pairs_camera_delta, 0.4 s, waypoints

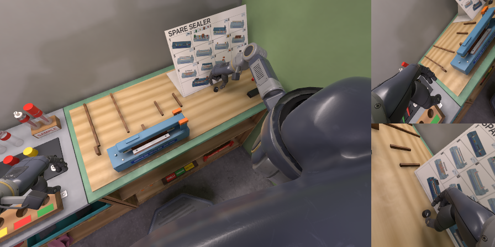R 152 -190 841, 0 50 87, -88 -41 24, 21, tips 14 22 124, 15 71 125, 6 44 75, -10 40 66, -21 39 60. L -359 155 483, 0 50 87, 14 86 -49, 38, tips 15 -21 124, 24 -74 125, 6 -73 125, -10 -40 66, -21 -39 59. Base. Head -30 60. Camera 682, 0 -50 -87

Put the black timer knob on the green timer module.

R: position x=+1 y=+11 z=+21 rotation rx=-0.1 ry=+1.4 rz=+2.7 grip=+1 thumb thumb_x=+0 thumb_y=+0 thumb_z=+0 index index_x=-1 index_y=+1 index_z=+0 middle middle_x=+0 middle_y=+0 middle_z=+0 ring ring_x=+0 ring_y=+0 ring_z=+0 little little_x=+0 little_y=+0 little_z=-1 | L: position x=+0 y=+0 z=+0 grip=-1 thumb thumb_x=+0 thumb_y=+0 thumb_z=+0 index index_x=+0 index_y=+0 index_z=+0 middle middle_x=+0 middle_y=+0 middle_z=+0 ring ring_x=+0 ring_y=+0 ring_z=-1 little little_x=+0 little_y=+0 little_z=-1 | base forward=+0 left=+0 turn_left=+0.0
